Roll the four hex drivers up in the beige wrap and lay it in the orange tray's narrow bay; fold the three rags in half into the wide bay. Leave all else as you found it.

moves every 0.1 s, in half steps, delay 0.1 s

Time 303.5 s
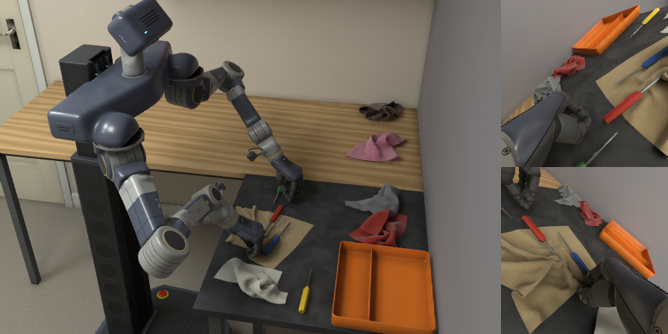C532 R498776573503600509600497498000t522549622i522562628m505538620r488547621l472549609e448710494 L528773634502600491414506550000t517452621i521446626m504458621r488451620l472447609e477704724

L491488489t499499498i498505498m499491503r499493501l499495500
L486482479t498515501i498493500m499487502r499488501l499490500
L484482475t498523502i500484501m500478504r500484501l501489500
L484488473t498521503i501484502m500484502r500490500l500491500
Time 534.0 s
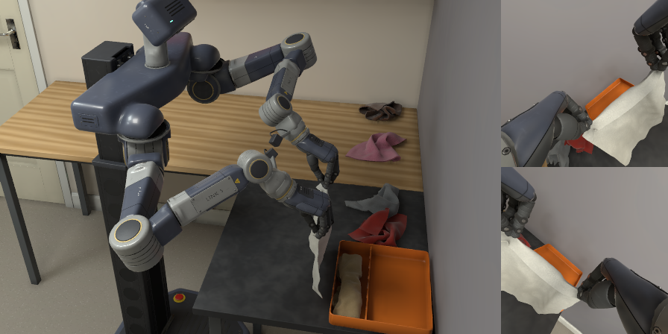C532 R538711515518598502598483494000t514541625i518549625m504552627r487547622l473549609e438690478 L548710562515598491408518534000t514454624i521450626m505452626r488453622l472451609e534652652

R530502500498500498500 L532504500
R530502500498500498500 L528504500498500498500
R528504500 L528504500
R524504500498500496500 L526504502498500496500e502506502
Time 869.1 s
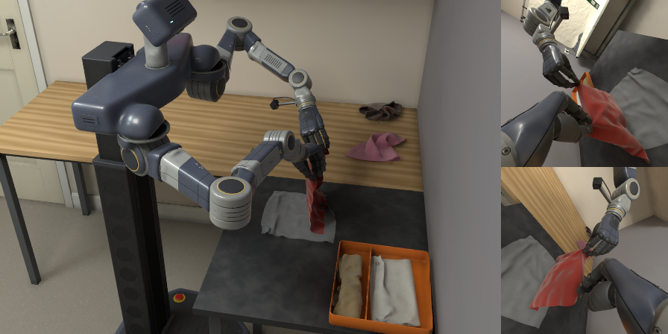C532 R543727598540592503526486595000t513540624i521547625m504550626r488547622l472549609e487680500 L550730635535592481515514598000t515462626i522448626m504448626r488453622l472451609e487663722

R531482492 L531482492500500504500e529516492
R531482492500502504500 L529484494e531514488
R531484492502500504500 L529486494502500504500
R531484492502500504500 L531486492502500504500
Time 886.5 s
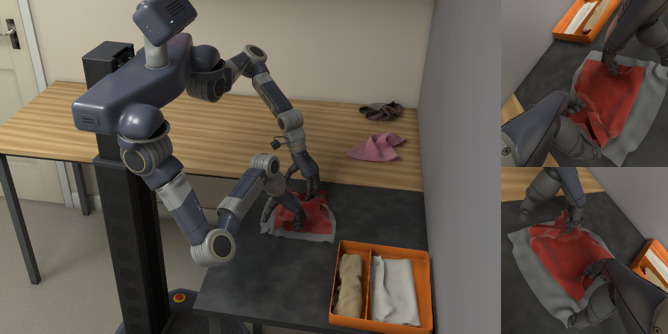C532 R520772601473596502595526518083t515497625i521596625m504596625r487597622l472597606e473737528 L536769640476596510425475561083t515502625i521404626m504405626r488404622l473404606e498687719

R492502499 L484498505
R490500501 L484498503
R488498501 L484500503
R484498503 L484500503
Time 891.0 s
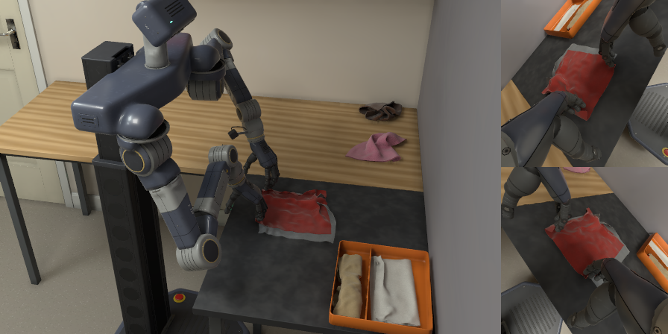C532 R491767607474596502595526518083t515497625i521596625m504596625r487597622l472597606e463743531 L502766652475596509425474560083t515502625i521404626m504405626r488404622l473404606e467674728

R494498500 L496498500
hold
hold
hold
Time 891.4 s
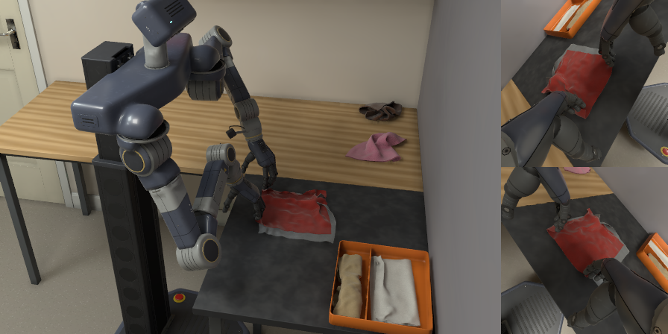C532 R489766607474596502595526518083t515497625i521596625m504596625r487597622l472597606e463743531 L500765652475596509425474560083t515502625i521404626m504405626r488404622l473404606e467673728

Le484518501
Le470532502
R498500498 L496498500e470532502
R503496492502500498500 L492494493500510500500e486516501
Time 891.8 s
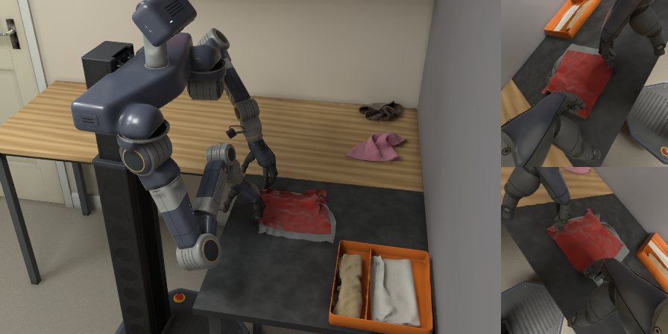C532 R489766607474596502595526518083t515497625i521596625m504596625r487597622l472597606e463743531 L500765652475596509425474560083t515502625i521404626m504405626r488404622l473404606e463676728

R505492486502500496500 L487488485500518502500e510498501
R505490484504500496500 L485490483500518502500e520492502
R505492486504502496500 L485494485498514502500e516496497
R503492490502502496500 L487498485e510506501
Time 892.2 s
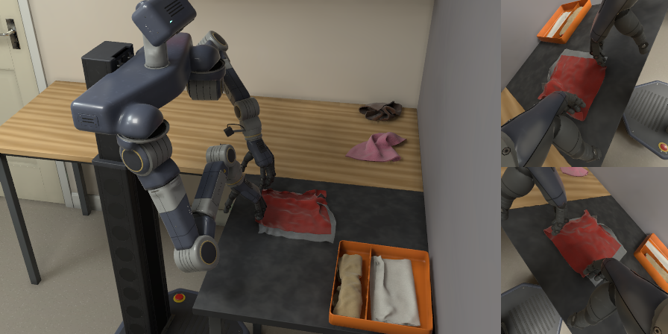C532 R491765605475597504596523518083t515497625i521596625m504596625r487597622l472597606e462743529 L498764650475596512431474568083t515502625i521404626m504405626r488404622l473404606e464677728

R501494492502500496500 L489504487
R501496492 L489512487
R503496492502500498500 L489514487498500502500
R503496492502500498500 L491516489
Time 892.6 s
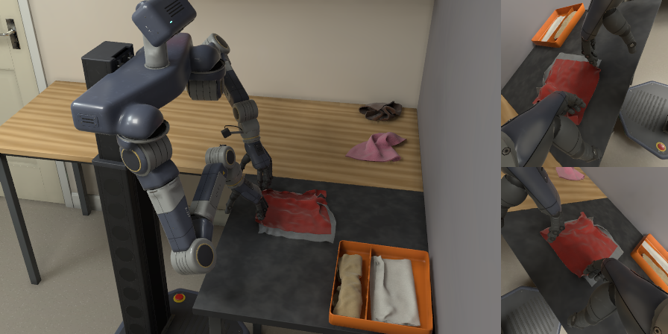C532 R492764603478597506596521518083t515497625i521596625m504596625r487597622l472597606e460743527 L496765647475596511433474570083t515502625i521404626m504405626r488404622l473404606e465681728

R501494492502500498500 L491518489
R501494492502500498500 L491516491
R501496492502500496500 L492514495
R503494488502502496500 L496512500
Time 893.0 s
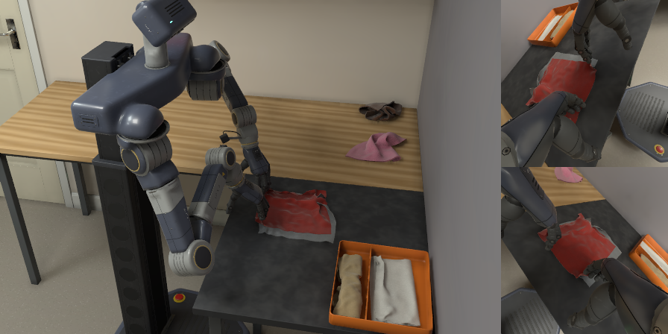C532 R492763602479597508596520518083t515497625i521596625m504596625r487597622l472597606e459743525 L495768645474596510434474570083t515502625i521404626m504405626r488404622l473404606e464686727

R505492486504502496500 L498510502
R507492488504500496500 L498506504
R507494488502500496500 L500504506
R505496492500500496500 L499502508
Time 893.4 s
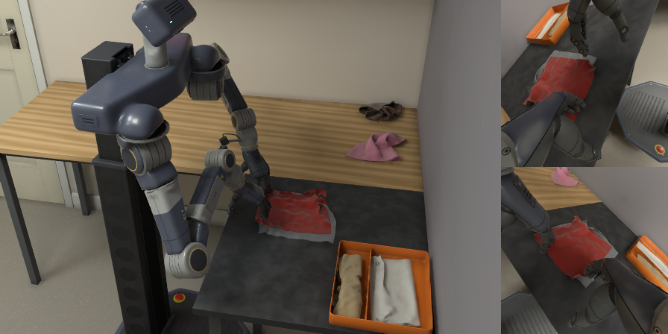C532 R494762600482598511597516518083t515497625i521596625m504596625r487597622l472597606e457743522 L494771646474596511434474570083t515502625i521404626m504405626r488404622l473404606e464688727

R504498496500500496500 L501500512
R504500496502500496500 L503498518
R504500496502500496500 L504498522
R504498496500500496500 L504500522
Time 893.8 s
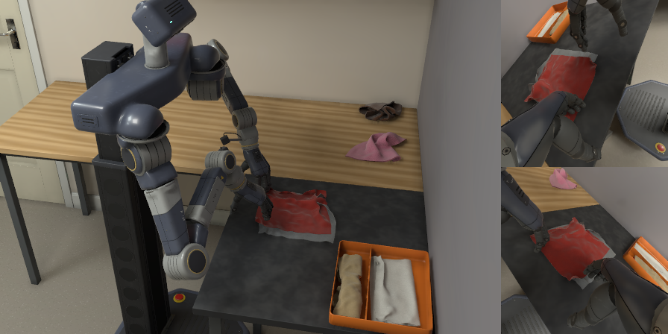C532 R496761599484598511597514518083t515497625i521596625m504596625r487597622l472597606e456742521 L495771648474596510434474570083t515502625i521404626m504405626r488404622l473404606e463684728

R504498496500500496500 L502500522
R504500498500500496500 L502498520
R504500498 L502496520
R504500496500500496500 L502496520
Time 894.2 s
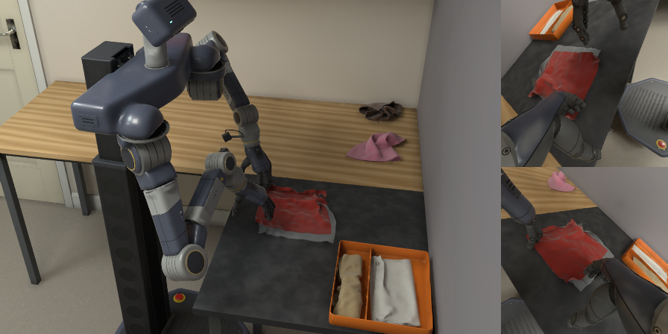C532 R497761598487598512598511518083t515497625i521596625m504596625r487597622l472597606e455742520 L496771654474596510434474570083t515502625i521404626m504405626r488404622l473404606e463676728

R504498496 L503496518
R504498496500500496500 L503496518
R504500496 L505496518
R504500496502500496500 L504496520
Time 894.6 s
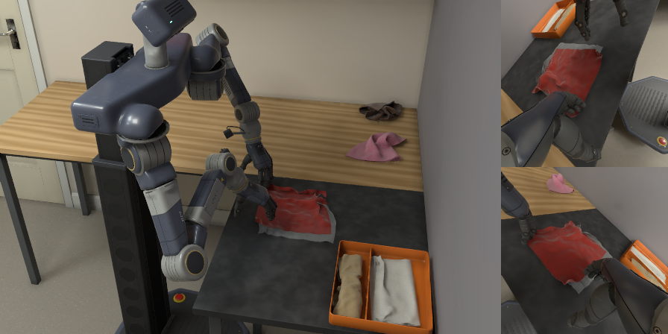C532 R499761598489599512598508518083t515497625i521596625m504596625r487597622l472597606e455741519 L497771658474596510434474570083t515502625i521404626m504405626r488404622l473404606e464669727

R506498496502500496500 L504496520
R504498496500500496500 L504494520
R504500496500500496500 L504494522
R504500496 L503494518
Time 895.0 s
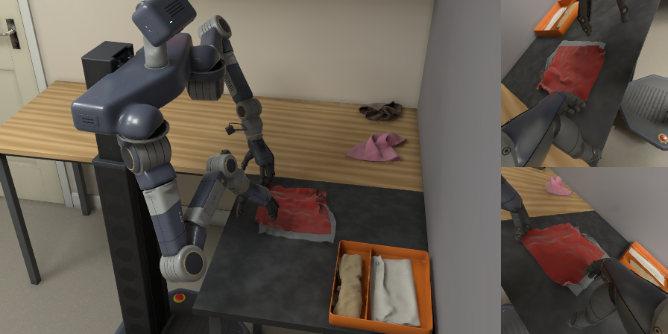C532 R501761597492599513598506518083t515497625i521596625m504596625r487597622l472597606e455741518 L499770663474596510434474570083t515502625i521404626m504405626r488404622l473404606e467661726

R504500496500500498500 L501494510
R504498498500500496500 L502492504500498500500e498492498
R502498498 L502490500e484502503
R502500496500500496500 L504488496498496496500e476508502
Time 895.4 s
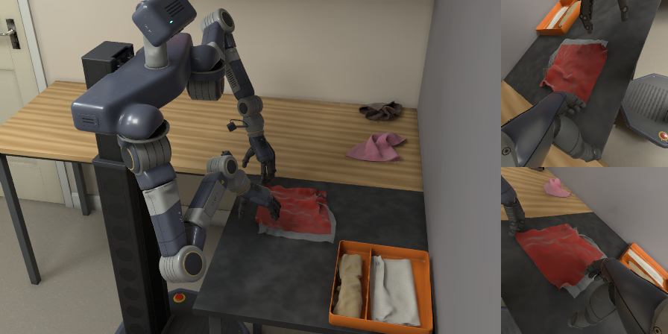C532 R502761597494599513598504518083t515497625i521596625m504596625r487597622l472597606e454741517 L500769666474596510434474570083t515502625i521404626m504405626r488404622l473404606e469656724

R504500496 L506488494498494494500e474508504
R502498498502500498500 L509486493498494494500e482506501
R502498498502500498500 L513484489496492494500e486502501
R502500496 L515484487497492492500e480508502
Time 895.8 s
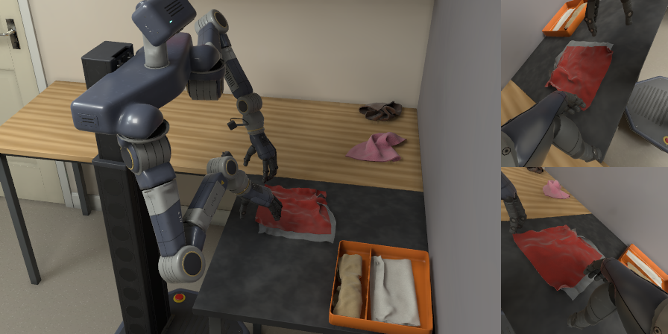C532 R503761597496599513598502518083t515497625i521596625m504596625r487597622l472597606e454740516 L502766665477597508430477568083t515502625i521404626m504405626r488404622l473404606e464657725

R502500496500500498500 L513484487497492492500e474514504
L505488490498494494500e482510503
R498498500500500498500 Le492504501
L498500500500500500500
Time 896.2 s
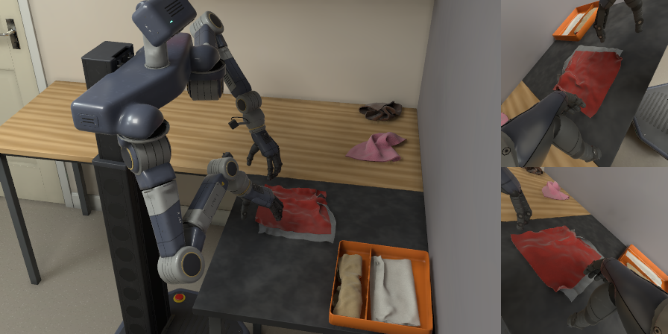C532 R504761596497599514598501518083t515497625i521596625m504596625r487597622l472597606e454740515 L505763662481598505425483564083t515502625i521404626m504405626r488404622l473404606e460659725

hold
hold
R502502506498502500500t500503500i500494500m500496500r500497500l500497501 L503500488498494496500t500497500i500503500m500504500r500503500l500503501e496516504
R503504512494504502500t500511500i500487500m500488500r500489500l501489503 L506500476497488492500t500489500i500510500m500511500r500511500l500511503e496528506
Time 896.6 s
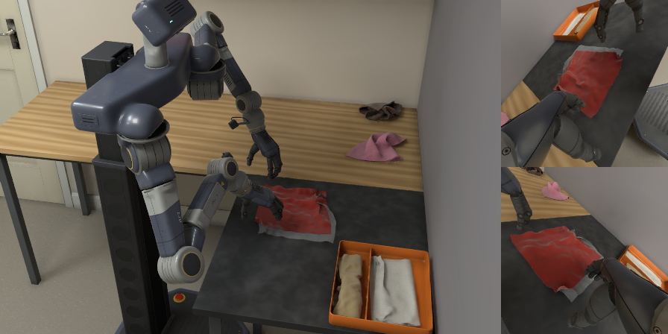C532 R504761596497599514598500518083t515497625i521596625m504596625r487597622l472597606e454740515 L505763662481598505425483564083t515502625i521404626m504405626r488404622l473404606e460659725

R503506516494504502500i500487500m500488500l500491502 L508502473497486492500t500489500i500510500m500511500r500511500l500509502e499534508
R505506514494504502500t500509499i500489500m500488500r500489500l500491501 L510502475497486492500t500490500i500510500m500512500r500511500l500509501e502536506
R505508514494502502500t500509500i500495500m500495500r500495500l500494500 L508504475497488492500t500491500i500509500m500505500r500505500l500506500e502538506
R503508514496502500500t500503500i500496500m500495500r500495500l500495500 L506506476497490492500t500497500i500504500m500505500r500505500l500505500e500540504
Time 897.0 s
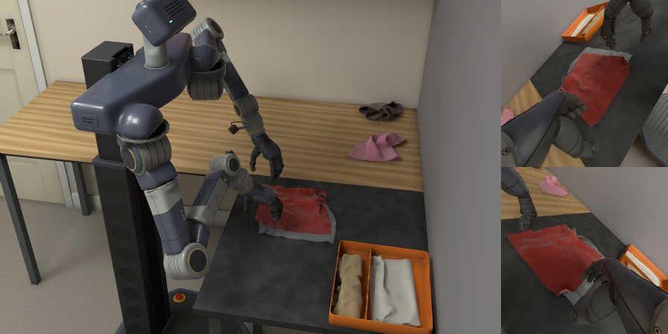C532 R506763599496599509599502515059t515508625i521581625m504583625r487585622l472586609e457742521 L508764657487599501418489557060t515491625i521416626m504417626r488416622l473415609e460666727

R501508510496502500500t500503500r500495500 L508506479498490494500t500498500i500504500r500504500e502542504
R501510508496502500500t500499500i500500501m500499500 L508506481498490494500t500501500i500502500m500501500e500540504
R501510508498502500500t500504500i500498500m500499500 L506506480498494494500t500495499i500504499m500502499e502538502
R502510506498502500500t500503500i500499500 L503508482498496496500t500498500i500501500m500501500e502538498
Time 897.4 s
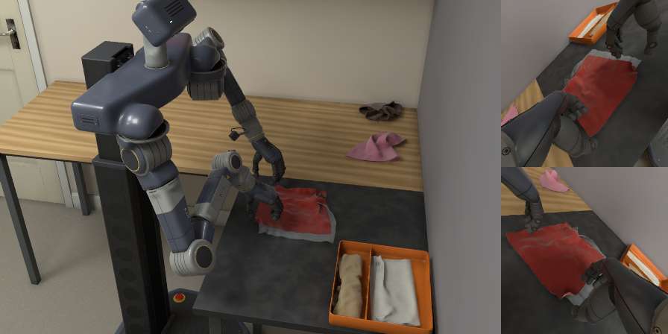C532 R507765602496600506599503514050t515513625i521578625m504578625r487579622l472581609e460743525 L510766652492600498414494550050t515487625i521422626m504421626r488421622l473420609e460675728

R500510506t500504500i500498500m500498500 L503508486498496498500t500497500i500502500m500502500e502532498
R500512504t500501500i500501500m499500500 L503508488500496498500t500501500i500499500m500499500e506526500
R500514502500500500500m500501500 L503510488t500501500m500499500e516520501
R500514502m500501500 L501512488t500501500m500499500e518516501
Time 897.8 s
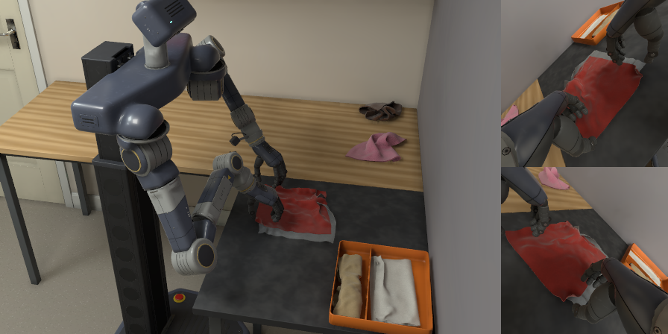C532 R507768603496600505599503513045t515516625i521577626m504577625r487578622l472581609e461743526 L511768649494600497412496548045t515484624i521424626m504423625r488421622l473420609e461682728

R498516500 L501516490e520516500
R498516500 L501516492e518516497
R498516500 L501518492e512518499
R498516500 L498518494e510518497
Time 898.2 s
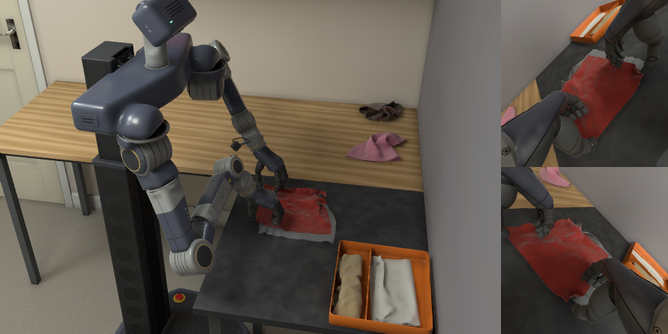C532 R507771604496600505599504513047t515516625i521578625m504578625r487578622l472581609e459743526 L512771647494600497412496547047t515485624i521423625m504422625r488421622l473420609e465686727

R498512500 L498510496e506508500
L498502498e506500500
Le502500500
hold
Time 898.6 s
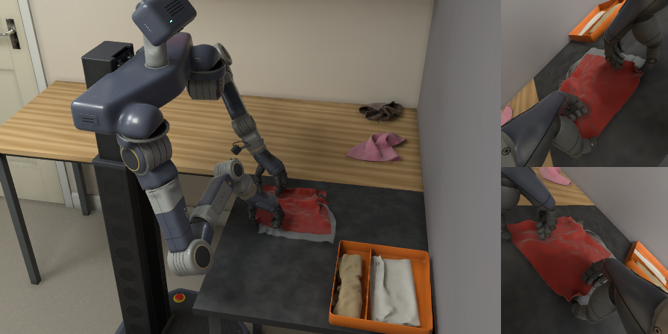C532 R507774604496600505599503513047t515516625i521578625m504578625r487578622l472581609e458743526 L512774646494600497412496547047t515485624i521423625m504422625r488421622l473420609e467688727

hold
hold
R498502498 L498502500
R498504498 L498504500
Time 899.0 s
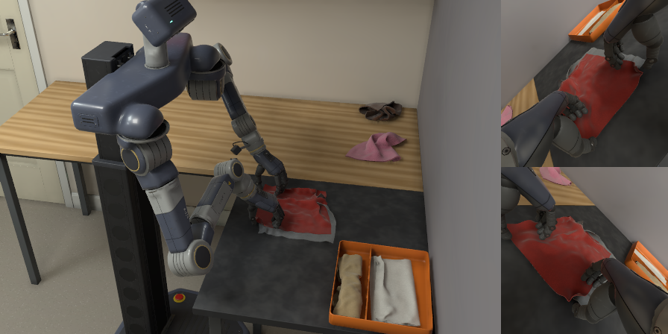C532 R507774604496600505599503513047t515516625i521578625m504578625r487578622l472581609e458743526 L512774646494600497412496547047t515485624i521423625m504422625r488421622l473420609e467688727

R498506500 L498506500
R496506500 L498506500
hold
hold
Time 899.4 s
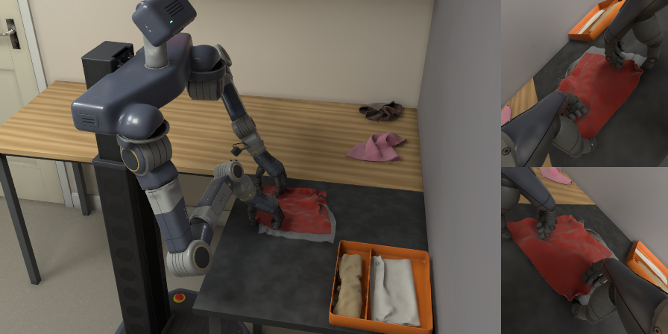C532 R507775604496600505599504513047t515516625i521578625m504578625r487578622l472581609e458744526 L512775647494600497412496547047t515485624i521423625m504422625r488421622l473420609e466689727

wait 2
R502500498 L502498498
R504500498 L506498496
R506500496 L508500497
R504498496 L506500496
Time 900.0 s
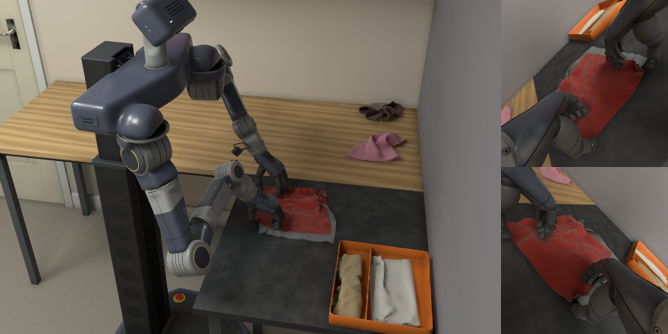C532 R508775604496600505599503513047t515516625i521578625m504578625r487578622l472581609e458744526 L513775646494600497412496547047t515485624i521423625m504422625r488421622l473420609e467689727

R504498498 L506498498
R504500498 L506498498
R504500498 L506500496
R504498496 L506500496
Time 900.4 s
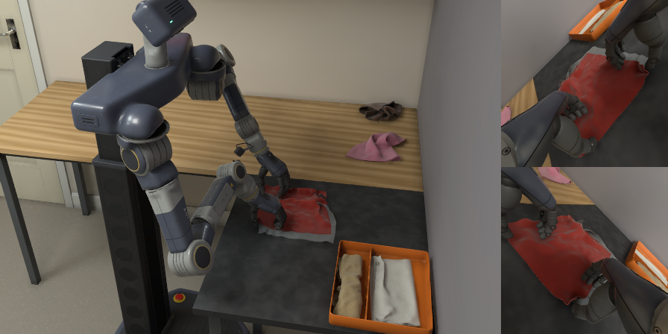C532 R509775603496600505599503513047t515516625i521578625m504578625r487578622l472581609e458743525 L515775646494600497412496547047t515485624i521423625m504422625r488421622l473420609e470689727

L504498498
hold
hold
hold
R492500501 L490498499
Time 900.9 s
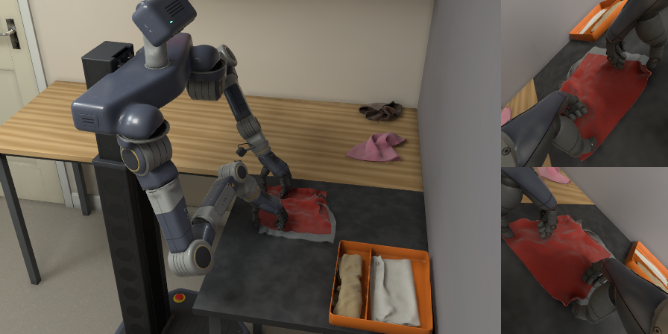C532 R510775603496600505599504513047t515516625i521578625m504578625r487578622l472581609e459743525 L516775646494600497412496547047t515485624i521423625m504422625r488421622l473420609e471689727

R486500503 L482498501
R484498503 L480500502
R486498501 L482500503
R492500499 L488498501
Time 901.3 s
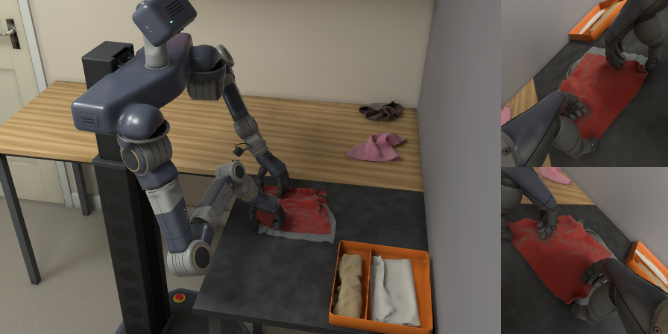C532 R509775604496600505599503513047t515516625i521578625m504578625r487578622l472581609e458744526 L514775646494600497412496547047t515485624i521423625m504422625r488421622l473420609e468689727

hold
hold
L498500500
hold
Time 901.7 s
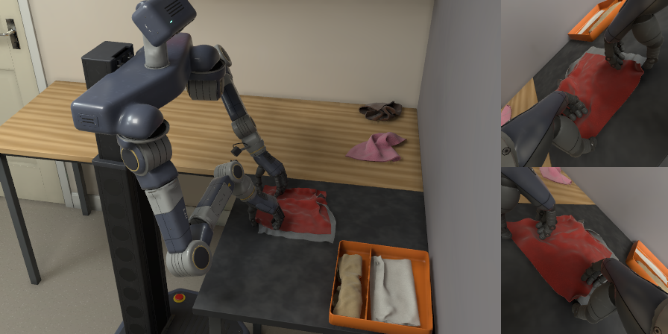C532 R507775604496600505599504513047t515516625i521578625m504578625r487578622l472581609e457744526 L512775646494600497412496547047t515485624i521423625m504422625r488421622l473420609e466689727

R496500500
R496502500 L498502500
R498504498
hold
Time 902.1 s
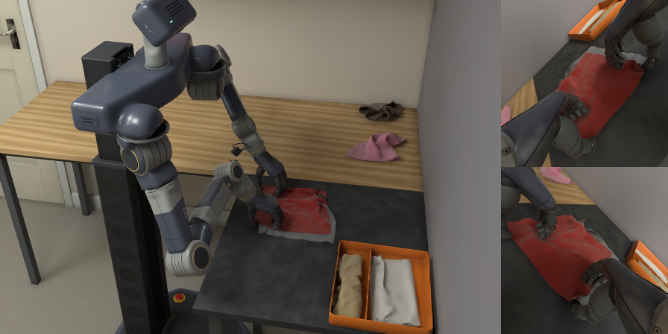C532 R507775604496600505599503513047t515516625i521578625m504578625r487578622l472581609e457744526 L512775647494600497412496547047t515485624i521423625m504422625r488421622l473420609e466689727

hold
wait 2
R500500498 L502500498
R504500498 L504500496
R506500496 L506500496
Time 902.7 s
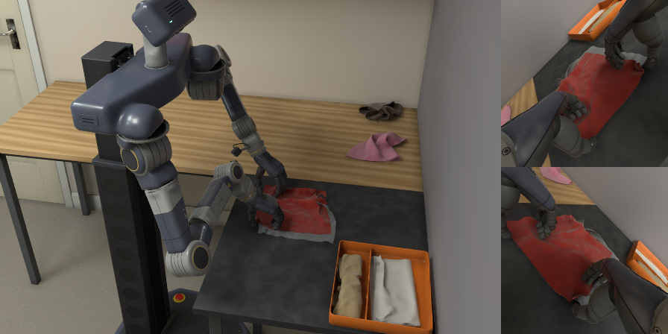C532 R508776604496600505599503513046t515516625i521578625m504577625r487578622l472581609e457744526 L513775647494600497412496547047t515485624i521423625m504422625r488421622l473420609e466690727

R504500496 L508500497
R504500498 L508500497
R504500498 L506500496
R504500498m500502501e508494497 L506500498
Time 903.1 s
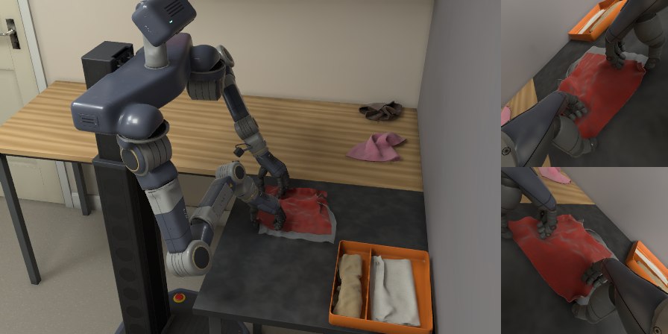C532 R509776603496600505599503513046t515516625i521578625m504577625r487578622l472581609e458744526 L515776646494600497412496547047t515485624i521423625m504423625r488421622l473420609e469690727

R504500498 L506500498
R502500498
hold
hold
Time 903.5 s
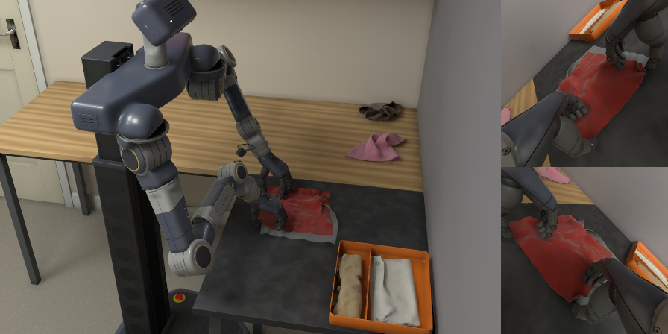C532 R510776603496600505599503513046t515516625i521578625m504577625r487578622l472581609e459743525 L516776646494600497412496548047t515485624i521423625m504423625r488421622l473420609e471690726

Rm499502501
L498498498
R496492500m500503500 L498492498m499498501
R494484502 L498488498
R492484505500500496500m500501500 L498488500496500498500
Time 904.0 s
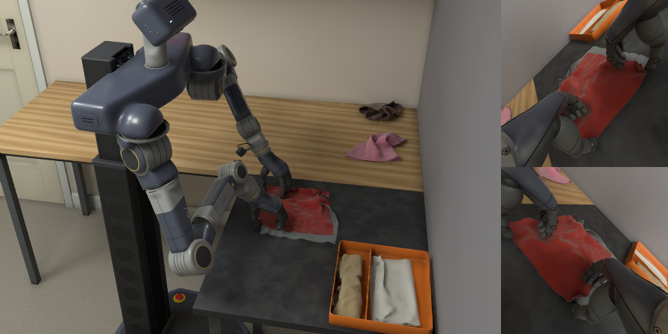C532 R510774603496600505599503513047t515516625i521578625m504579626r487578622l472581609e459743525 L516775646494600497412496547047t515485624i521423625m504422626r488421622l473420609e471689727

R489486507502500494500m500498500 L500492502494500494500m501501499
R489490513505498490500 L500496502493500491500
R491492519505498486500 L502498502491500489500
R492494519505498486500 L504498502491500489500e468502500
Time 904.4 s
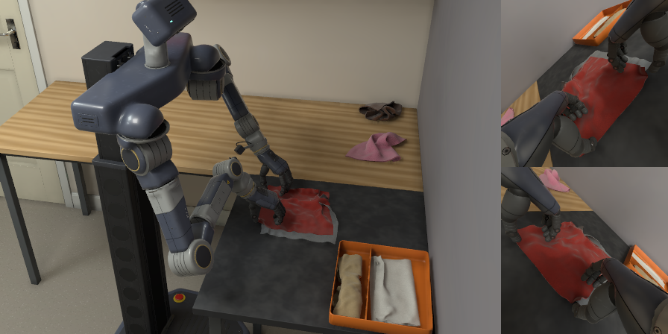C532 R509772606502600507599497514047t515516625i521578625m504578626r487578622l472581609e459743526 L517773646499600493412502547047t515485624i521423625m504422625r488421622l473420609e466689727

R496496520505498486500 L502498502491500489500t500499500e480494500
R501498518505498488500 L500500500493502491500e488494501
R503500516505498490500 L500500500
R505500516505498490500 L500498500498500498500e502496500
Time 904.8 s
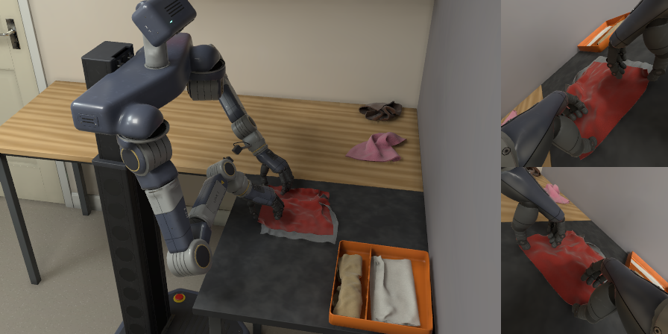C532 R509771610511599511598488515047t515516625i521578625m504578626r487578622l472581609e458744527 L518773646506599487413511548047t515484624i521423625m504422625r488421622l473420609e460689727

R507502517505498488500 L502496500498500498500e500496500
R507504517505498490500 L502498498498500498500e500500500
R507506515505498492500 L502498498498500498500
R505506510504498494500 L500498498498500498500
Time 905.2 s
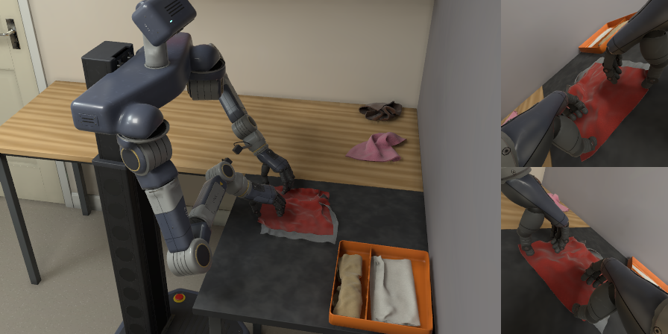C532 R511772614518597514597480516047t515516625i521578625m504578626r487578622l472581609e458744527 L519773646507599485413513548046t515484624i521423625m504422625r488421622l473420609e460688727

R504506506502500496500 L500498500e498500500
R502510502 Le504498500
R498512500
R498508498
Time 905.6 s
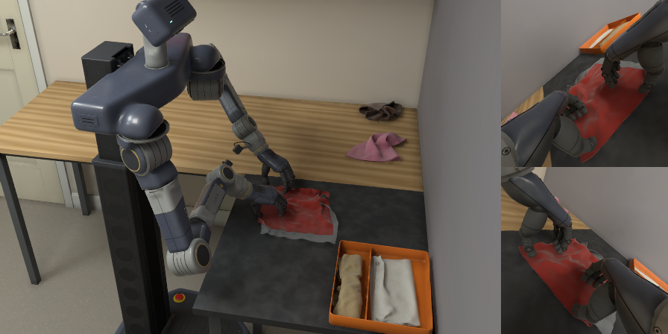C532 R512774616520597515596478516047t515516625i521578625m504578626r487578622l472581609e457745528 L519773646508599485413514547046t515484624i521423625m504422625r488421622l473420609e460688727

hold
hold
Rt500499500 L500502500500504498500
L500506498502508498500
Rt499498500 L498508498502508498500
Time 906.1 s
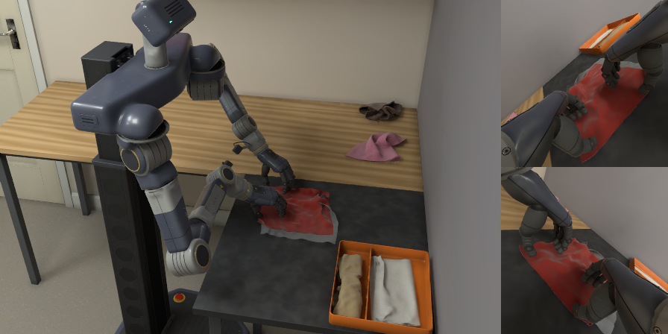C532 R512774616520597516596478516046t515517624i521578625m504578626r487578622l472581609e457745528 L519773646508598485414515548046t515484624i521423625m504422625r488421622l473420609e460688727

L496508498502508498500
L496506498502508498500e502502500
L498506498502508498500
Rt499498500 L498506500502506500500
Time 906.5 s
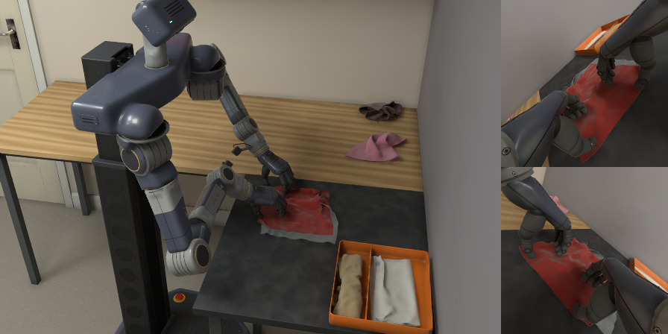C532 R512774616520597516596478516046t515517624i521578625m504578626r487578622l472581609e457745528 L519775646508599486417515554046t515484624i521423625m504422625r488421622l473420609e462688727

Lt500501500
hold
Rt499497500 Lt500502500
hold
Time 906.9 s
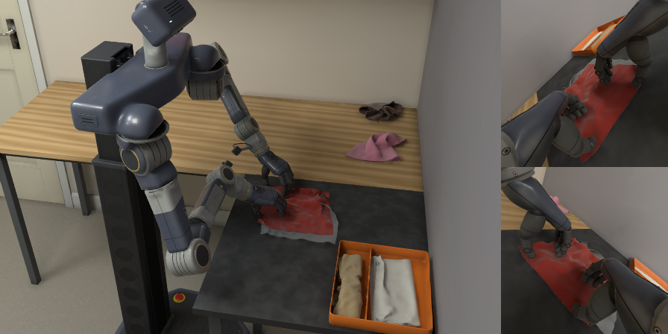C532 R512774616520597516596478516046t515517624i521578625m504578626r487578622l472581609e457745528 L519775646507599486419514557046t515483624i521423625m504422625r488421622l473420609e464687727

R500504498 L504504500498500498500
R502502498 L508504499
R504502496t499497501 L508504499t500501501
R506504496 L510504499498498496500
R506504496 L510504499
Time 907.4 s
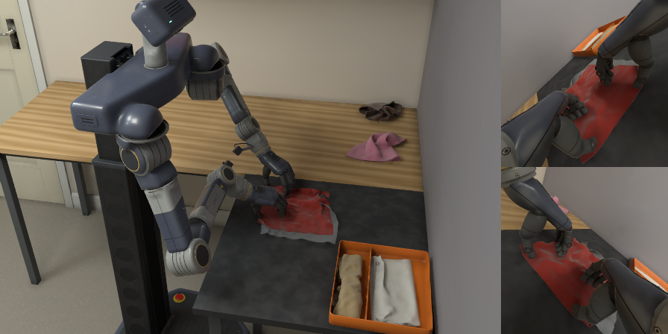C532 R513774616520597516596478516048t516515624i521578625m504578626r487578622l472581609e457745528 L520775646507599486419514557048t516485624i521423625m504422625r488421622l473420609e465687727

R504504496 L510504499
R506504496t498500500 L510504499498500498500t499498500
R506504496 L510504499498500496500
R504504496t498501500 L510504497t498498500
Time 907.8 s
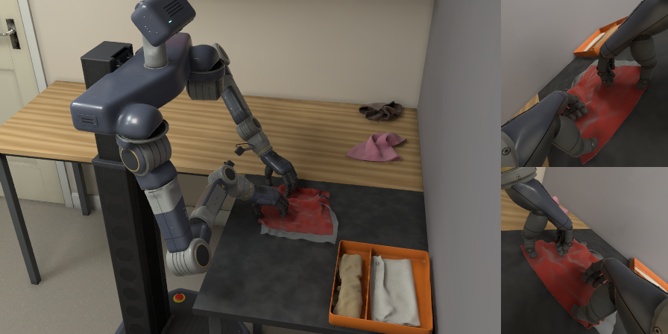C532 R514774615519597516596478516049t516514625i521578625m504578626r487578622l472581609e458744528 L522775645509598485419516556048t516486625i521423625m504422625r488421622l473420609e465688727

R504504496t498501500 L510504499t498498500
hold
Rt498501500 L502504500
hold
